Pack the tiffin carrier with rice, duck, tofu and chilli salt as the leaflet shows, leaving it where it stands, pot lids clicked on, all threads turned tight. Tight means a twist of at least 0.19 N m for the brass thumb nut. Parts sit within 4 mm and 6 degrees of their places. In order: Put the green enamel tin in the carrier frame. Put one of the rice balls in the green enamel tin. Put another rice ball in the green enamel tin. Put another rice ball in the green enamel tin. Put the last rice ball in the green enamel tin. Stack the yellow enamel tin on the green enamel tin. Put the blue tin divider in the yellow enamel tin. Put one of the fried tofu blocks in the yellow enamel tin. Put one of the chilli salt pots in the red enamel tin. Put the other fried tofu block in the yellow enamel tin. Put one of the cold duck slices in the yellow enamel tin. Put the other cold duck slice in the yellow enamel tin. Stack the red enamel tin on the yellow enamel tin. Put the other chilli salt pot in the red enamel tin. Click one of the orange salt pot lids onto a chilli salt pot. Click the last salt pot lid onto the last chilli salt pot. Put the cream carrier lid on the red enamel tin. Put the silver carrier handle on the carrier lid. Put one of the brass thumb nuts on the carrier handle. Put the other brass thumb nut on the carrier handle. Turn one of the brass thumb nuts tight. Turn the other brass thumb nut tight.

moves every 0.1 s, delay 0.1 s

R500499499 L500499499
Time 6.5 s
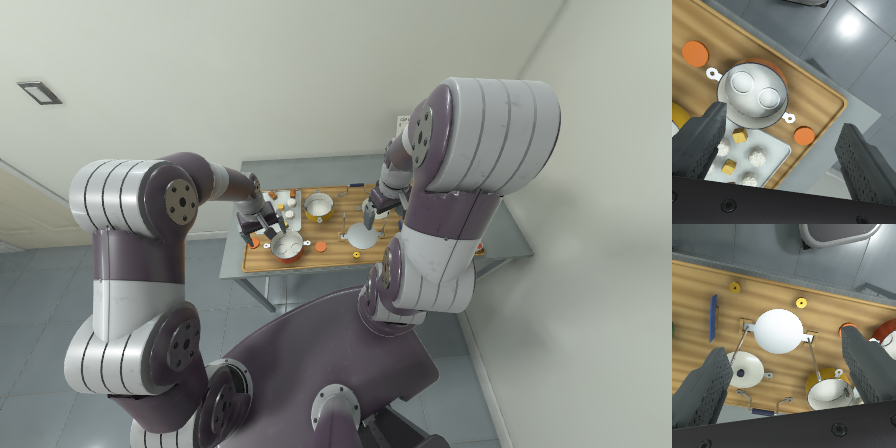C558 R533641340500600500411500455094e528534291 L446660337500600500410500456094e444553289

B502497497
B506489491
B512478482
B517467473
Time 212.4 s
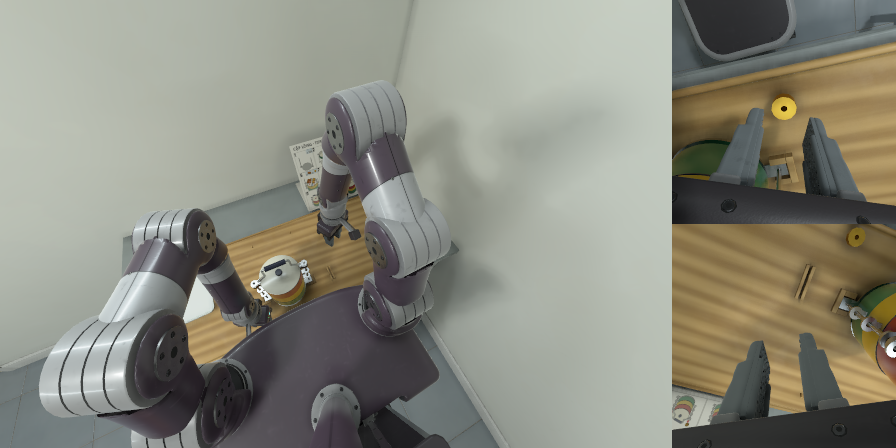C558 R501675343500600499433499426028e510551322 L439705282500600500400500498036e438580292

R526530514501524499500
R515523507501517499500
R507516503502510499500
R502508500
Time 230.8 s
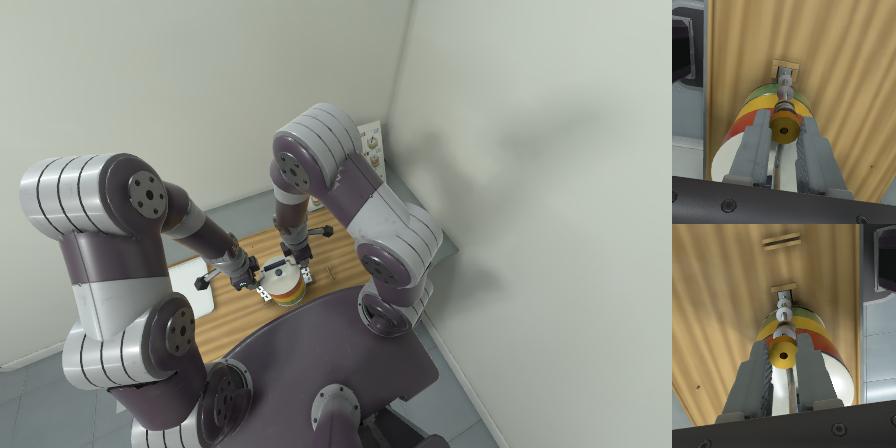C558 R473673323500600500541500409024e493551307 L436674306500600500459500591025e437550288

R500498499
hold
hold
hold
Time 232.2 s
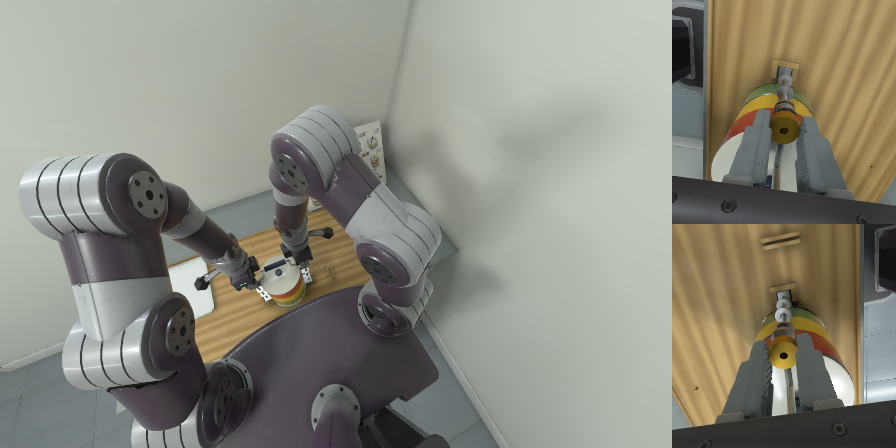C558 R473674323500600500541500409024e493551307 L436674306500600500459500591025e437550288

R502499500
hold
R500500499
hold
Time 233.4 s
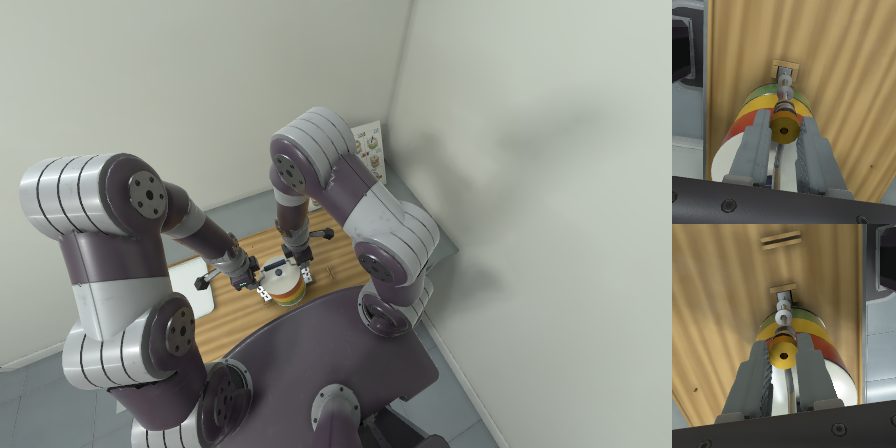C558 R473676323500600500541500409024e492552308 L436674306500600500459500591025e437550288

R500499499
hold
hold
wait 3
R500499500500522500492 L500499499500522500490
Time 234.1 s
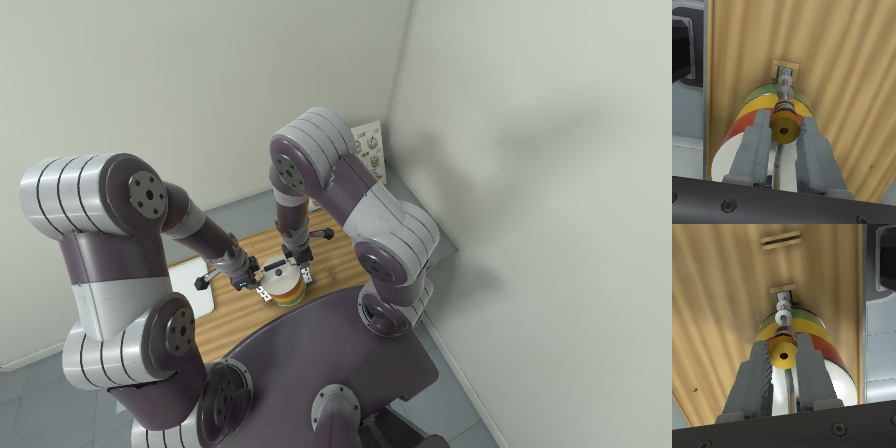C558 R473676323500600500541500409024e492552308 L436674306500600500459500591025e437550288

R500499500500545500500 L500499499500545500500
R500499500500554501500 L500499499500554500500
R500499500500547500510 L500500499500547499510
R500499500500509500507 L500500499500509500506
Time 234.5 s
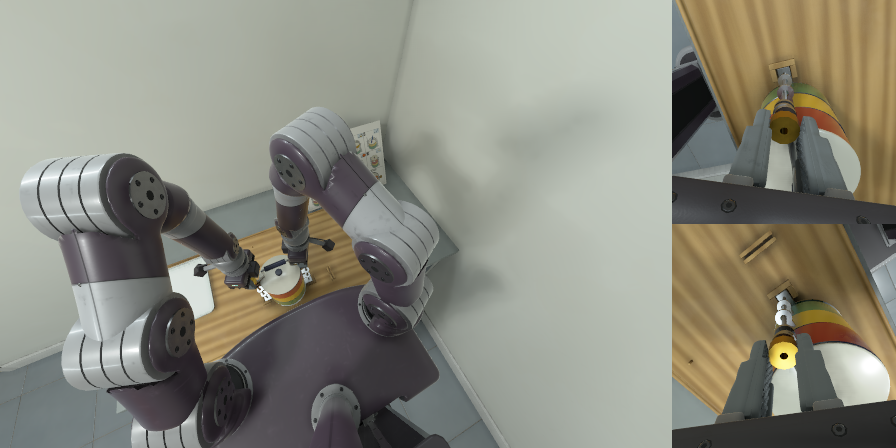C558 R473676323499600500482500402026e492552308 L436674306500600500519500598025e437550288

R501500499500469500500 L500500499500469500500
R501500499500450500500 L501499499500450500500
R501499499501446500500 L500499499500446501500
R501499499501445500500 L500499499500445501500
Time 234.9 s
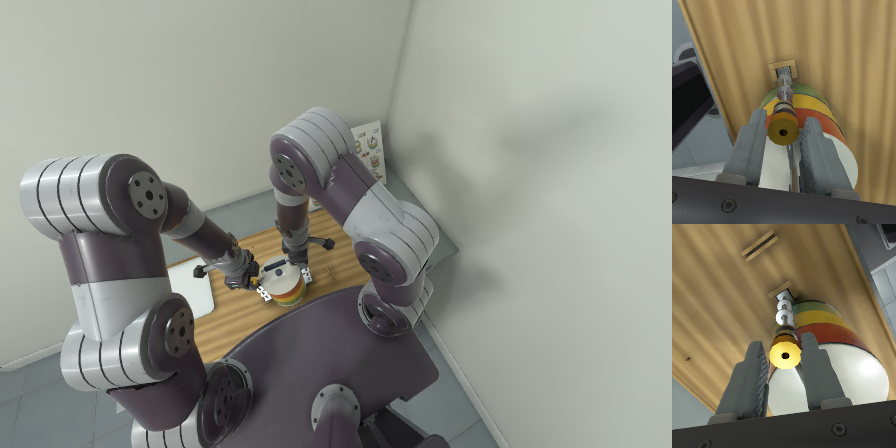C558 R473676323500600500524500403031e492552308 L436674306501600500477500597031e437550288

R501499499500446500500 L501500499500446500500
R500500499500446500500 L501500499500446500500
R500500500501453500484 L500499499500453500484
R501499499501490500500 L500499499500490500500
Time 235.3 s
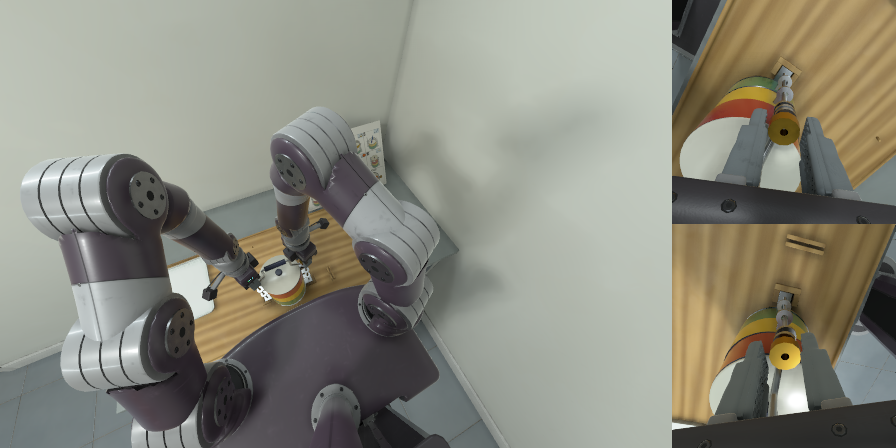C558 R473676323499600500586500449031e492552308 L436674306500600500415500552029e437550288

R500498499500530500500 L500499499500530500500
R500498499500551500500 L500499499500550500500
R500498499500554500500 L500499499500554500500
R500498499500554500500 L500499499500555500500
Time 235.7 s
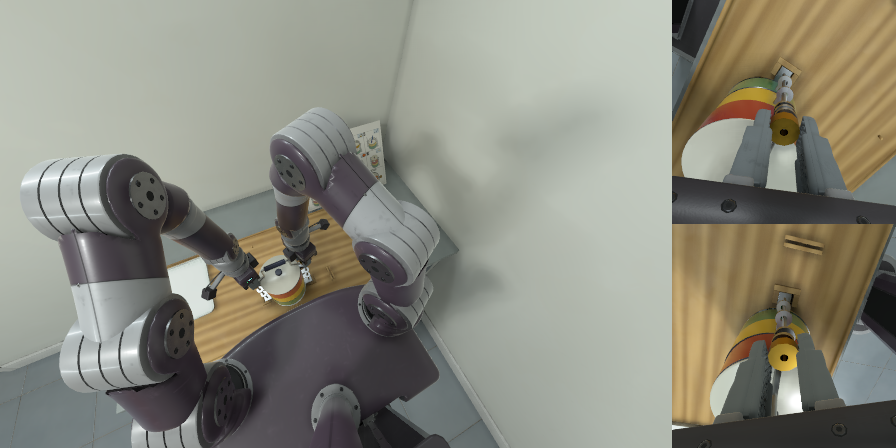C558 R473676323500600500558500418025e492552308 L436674306500600500442500582025e437550288

R500498500500555501500 L500499499500555499500
R500498500500555501500 L501499499500554499500
R500498500500547500510 L501499499501546500510
R500498500500510500506 L501499499501510500506
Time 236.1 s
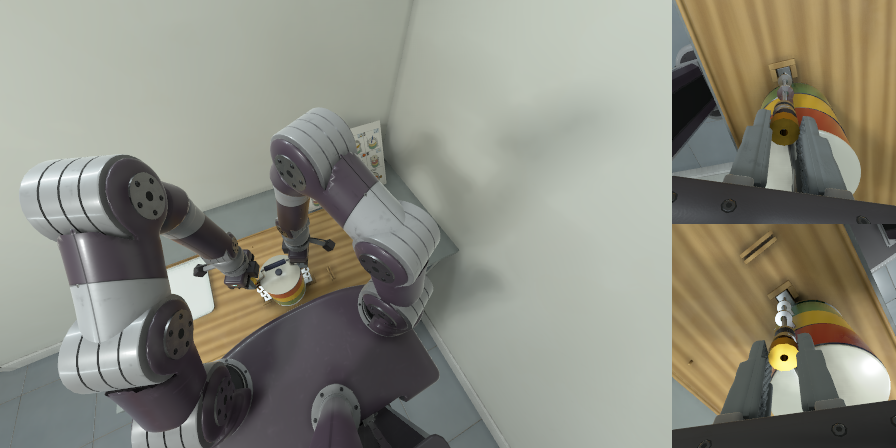C558 R473676323500600500482500402029e492552308 L436674306501600500518500598024e437550288

R500499499500469500500 L500499499500470500500
R500500499500449500500 L500499499500450500500
R501500498500446500500 L500499499500445501500
R501499499501446500500 L501499499499445501500
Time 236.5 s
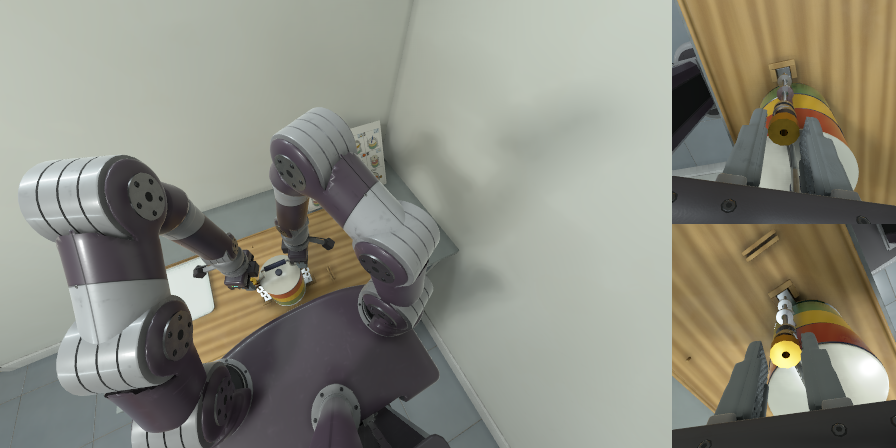C558 R473676323500600500524500403031e492552308 L436674306501600501477499597030e437550288

R501499499501446500500 L501499499499446500500
R501499499500446500500 L501500499500446500500
R500499499500453500484 L500500499500453500485
R500500499501490500500 L500499499500490500500
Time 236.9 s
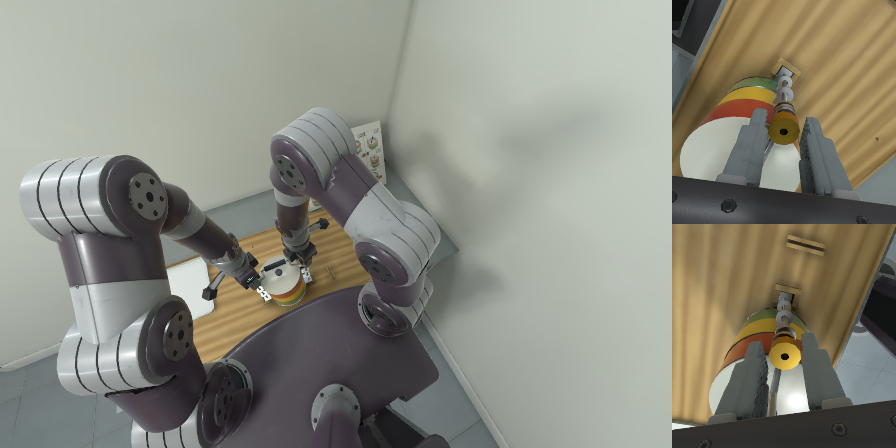C558 R473676323500600500586500449031e492552308 L436674306500600500414500551030e437550288

R501500499500531500500 L500499499500531500500
R500500500500551500500 L500499500500551500500
R500500500500555500500 L501499500501554500500
R500499499500555501500 L501499499501554500500
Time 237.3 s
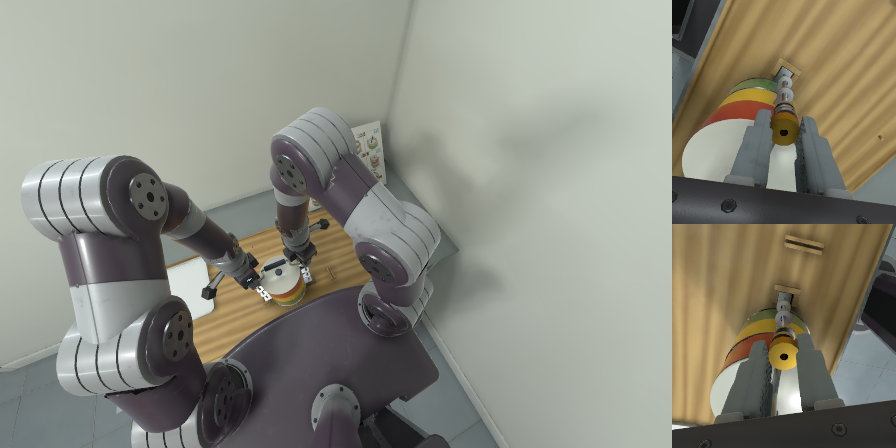C558 R473676323500600500558500419025e492552308 L436674306500600500443500582024e437550288

R499499500500555501500 L500499499500555500500
R499499500499555501500 L500499499500555499500
R499499500500547501510 L500499499501547499510
R500499500500510500506 L500499499500510500507
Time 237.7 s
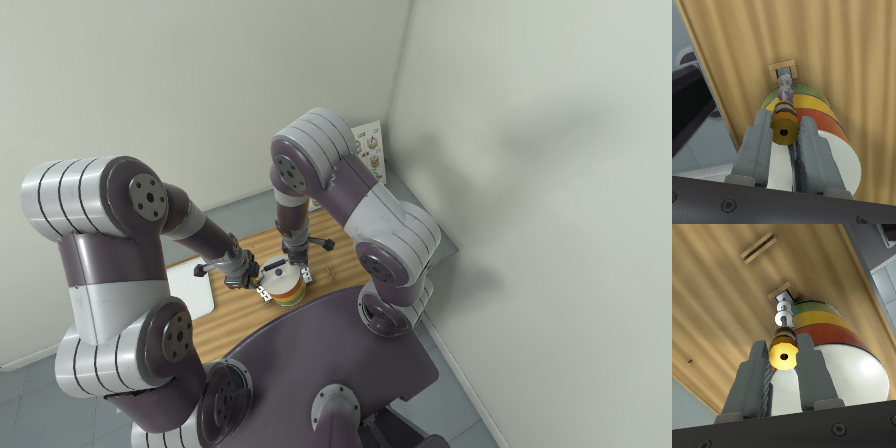C558 R473676323499600500483500402024e492552308 L435674306501600500518500598024e437550288

R500500500500470500500 L500499499500469501500
R501500499500450500500 L501499499500449501500
R501499499501446500500 L501499499500446500500e500499503
R501499499501446500500 L501499499500446500500
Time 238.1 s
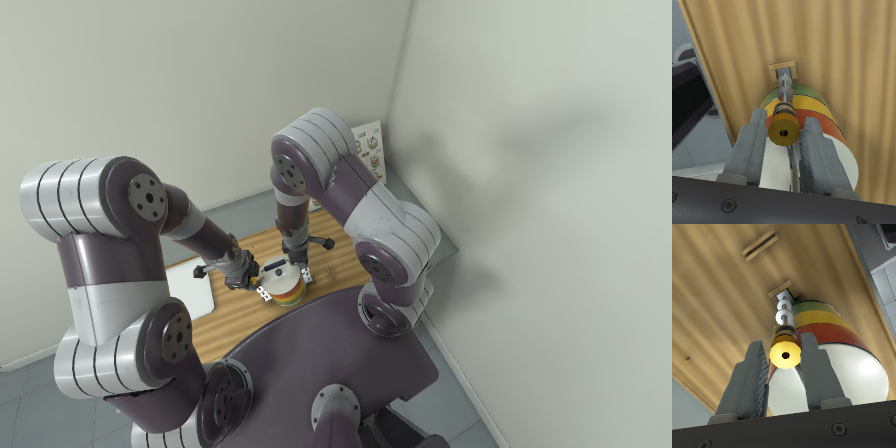C558 R473676323500600500524500403030e492552308 L436674306500600500477500597031e437550288

R500499499501446500500 L500499499500446500500
R500499499501446500500 L500500499500446500500
R500499499501453500485 L501499499500453500485
R501499499500490500500 L501499499500490500500
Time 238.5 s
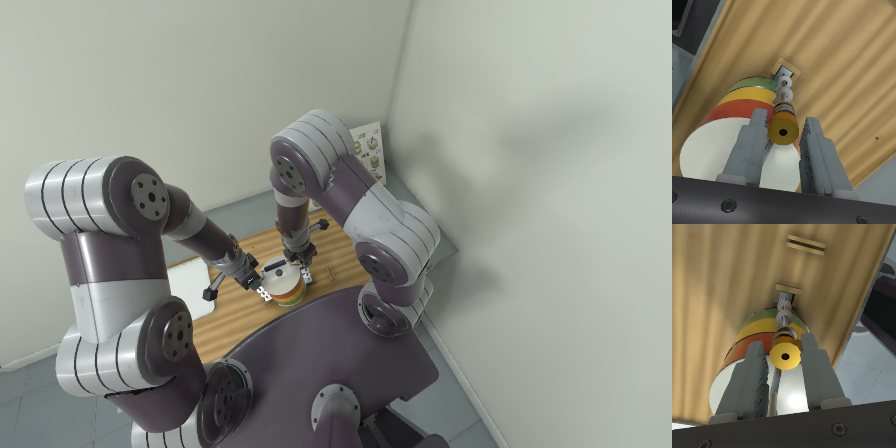C558 R473677323499600500586501449030e492553308 L436675306500600501414500552031e437551288

R501499499500531500500 L500499500500530500500
R500499500500551500500 L500499500500551500500
R500499500500554500500 L501499500500555500500
R500499500499555501500 L501499499500555500500
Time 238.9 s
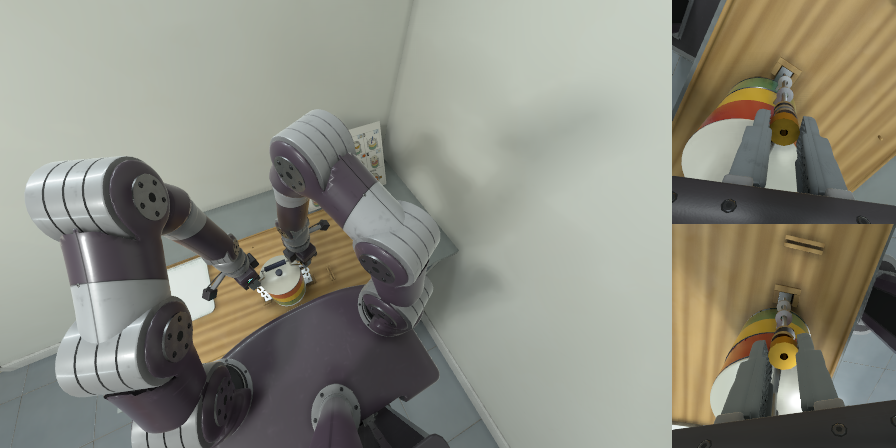C558 R473677323500600500558500418024e492553309 L435675306500600500443500582025e437551288

R500499500499554501500 L501499499500554500500
R500499500500554500500 L501499499500554499500
R500499500500547500510 L501499499500546499510
R500499500500510501506 L501499499500509500506
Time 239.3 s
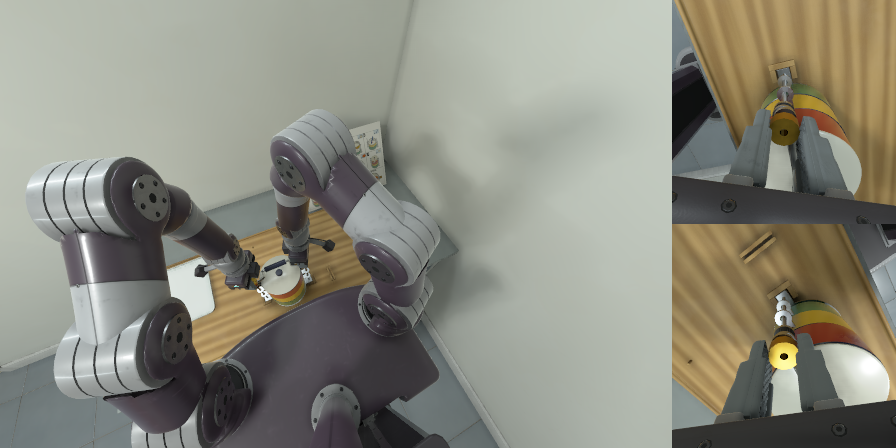C558 R473677323500600500482500402024e492553309 L436675306501600500519500598027e437551288

R501499500500470500500 L501499500500470501500
R501499499501450500500 L501499499500450500500
R500499499501445500500 L500499499500446500500
R500499498501445500500 L500499499500445501500
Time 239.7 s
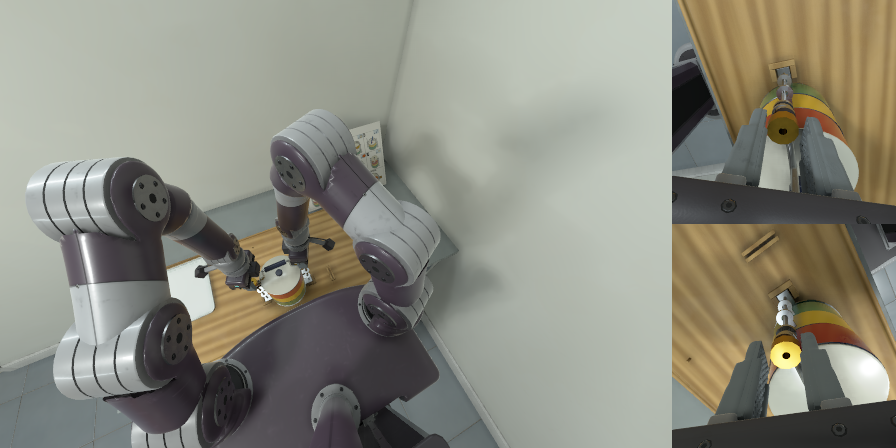C558 R473677323499600500524500403030e492553308 L436675306501600500477500597031e437551288

R501499499501446499500 L500499499500446501500
R501500499500446499500 L500499499500446500500
R501500499500449500500 L500499499500449500500
R500499499500468500500 L501500499500468500500
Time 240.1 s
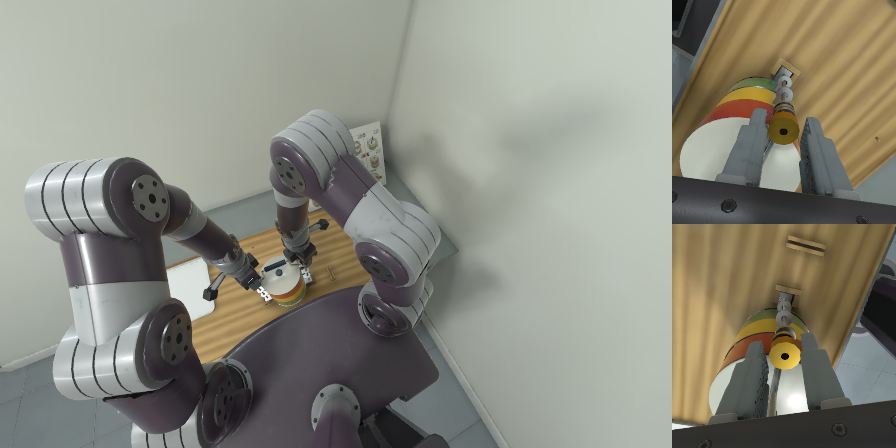C558 R473677323500600500586500450030e492553309 L435675306500600500414500551031e437551288

L501500499500488500500
hold
hold
R501500500500522501485 L501499499500523500484
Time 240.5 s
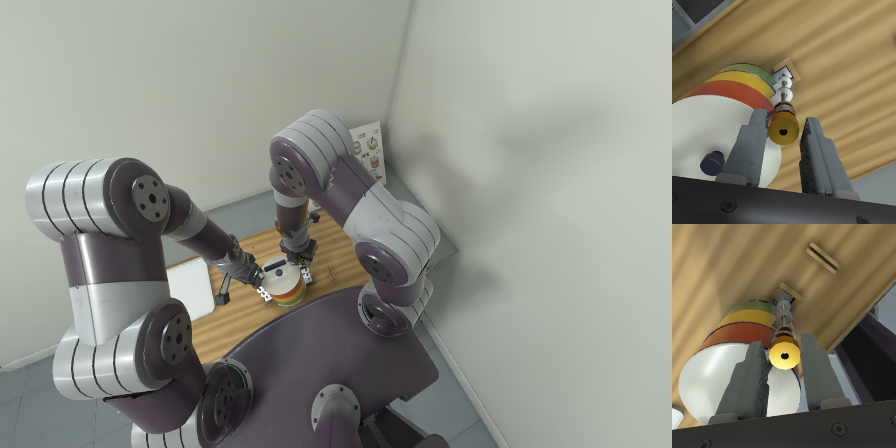C558 R473677323500600500594500467030e492553308 L436675306500600500406500533031e437551288

R501500500500544501500 L501499499500545500500
R500500500500554500500 L501499499500554500500
R500500500500555500500 L501499499500555499500
R500500500500554500500 L501499499500555499500
